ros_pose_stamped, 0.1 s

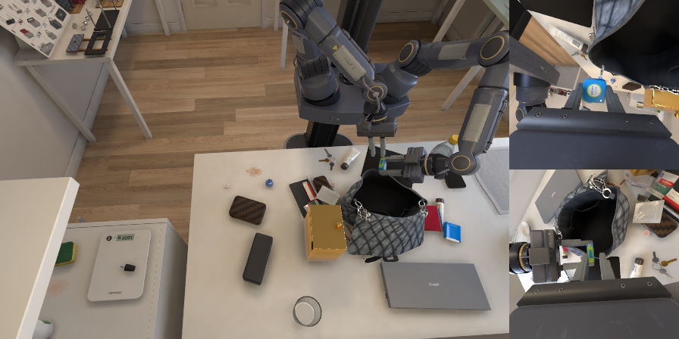R 440 -21 975, 43 26 -86, -39 -81 -44, 20. L 463 14 924, -39 -68 -62, 92 -37 -17, 41. Base. Camera 967 -441 1746, -52 0 -85, 3 100 -1
right_pose: {position: {x: 0.4399, y: -0.0213, z: 0.9746}, orientation: {x: -0.933, y: 0.248, z: -0.183, w: 0.187}}
right_gripper: {position: 0.0199}
left_pose: {position: {x: 0.4630, y: 0.0141, z: 0.9240}, orientation: {x: 0.724, y: 0.535, z: -0.397, w: 0.178}}
left_gripper: {position: 0.0408}
base: {forward: 0.0000, left: 0.0000, turn_left: 0.000}

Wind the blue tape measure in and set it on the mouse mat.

right_pose: {position: {x: 0.4388, y: -0.0774, z: 0.9624}, orientation: {x: -0.948, y: 0.214, z: -0.163, w: 0.169}}
right_gripper: {position: 0.0399}
left_pose: {position: {x: 0.4624, y: 0.0159, z: 0.9274}, orientation: {x: 0.732, y: 0.530, z: -0.392, w: 0.173}}
left_gripper: {position: 0.0310}
base: {forward: -0.0001, left: 0.0000, turn_left: 0.000}
